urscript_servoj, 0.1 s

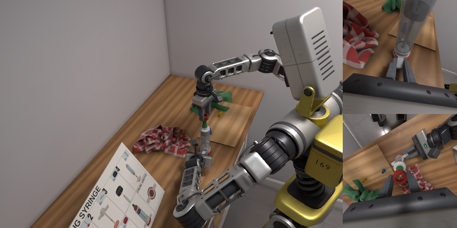R joints 102 -4 -92 69 -78 92 -117, 441 90 224, 0 0 -100, -17 99 0, 35. L joints 29 62 -64 113 -102 18 -27, 416 129 25, 45 -72 -53, -85 -53 0, 17. Torso joints 464. Base. Camera -256 816 1036, 62 -48 -62, -66 -75 -8
servoj([1.7840, -0.0763, -1.6020, 1.2001, -1.3542, 1.6018, -2.0355]) # right
rq_move(174) # right
servoj([0.5129, 1.0857, -1.1146, 1.9776, -1.7825, 0.3086, -0.4728]) # left
rq_move(216) # left
set_torso([0.464])
set_base([0.000, 0.000, 0.0000])

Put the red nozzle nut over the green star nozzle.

servoj([1.7789, -0.0730, -1.6054, 1.2043, -1.3575, 1.5974, -2.0343]) # right
rq_move(192) # right
servoj([0.5132, 1.0850, -1.1150, 1.9765, -1.7793, 0.3087, -0.4744]) # left
rq_move(255) # left
set_base([0.000, 0.000, 0.0004])
